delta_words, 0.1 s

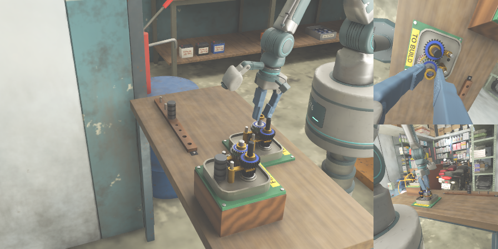R 234 640 1139, -16 99 -6, -92 -17 -35, 24. Base. Camera 1567, 0 51 86, 100 0 0

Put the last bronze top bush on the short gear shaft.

R down 6 close 10 B500500500
